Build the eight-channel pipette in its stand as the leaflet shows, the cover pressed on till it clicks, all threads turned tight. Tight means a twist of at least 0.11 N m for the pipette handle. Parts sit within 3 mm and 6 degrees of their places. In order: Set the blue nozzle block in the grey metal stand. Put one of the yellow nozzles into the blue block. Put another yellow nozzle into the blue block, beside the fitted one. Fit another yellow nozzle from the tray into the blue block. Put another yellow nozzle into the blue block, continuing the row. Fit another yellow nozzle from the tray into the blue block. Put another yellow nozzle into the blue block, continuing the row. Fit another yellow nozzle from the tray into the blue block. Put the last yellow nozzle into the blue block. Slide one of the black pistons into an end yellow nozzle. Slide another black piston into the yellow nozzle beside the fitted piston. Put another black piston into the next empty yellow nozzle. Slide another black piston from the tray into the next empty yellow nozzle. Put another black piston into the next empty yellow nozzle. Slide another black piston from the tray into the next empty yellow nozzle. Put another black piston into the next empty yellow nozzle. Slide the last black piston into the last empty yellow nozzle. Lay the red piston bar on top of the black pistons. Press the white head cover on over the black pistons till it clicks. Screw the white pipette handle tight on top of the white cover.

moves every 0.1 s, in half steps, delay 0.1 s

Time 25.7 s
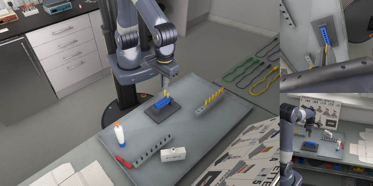C542 R517630399500600500437500578008e487529466

R504524505
R500520500
R498518499
R497522501
R497528501
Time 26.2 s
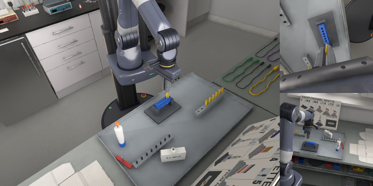C542 R519636400500600500438500578008e489530464

R499534502
R499536502
R500530500
R498520499
R497510501
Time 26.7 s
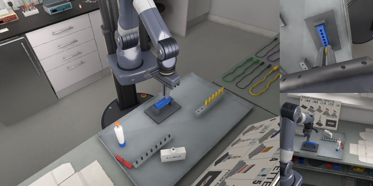C542 R519645401500600500438500578008e491532459

R499506502
hold
hold
R498500499500500500509
hold
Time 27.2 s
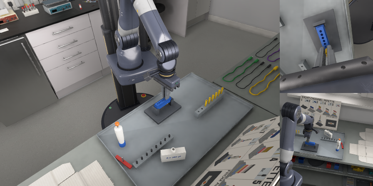C542 R519647401500600500438500578008e491533458

hold
R499498502
hold
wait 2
R499486502
R503472499500500500504
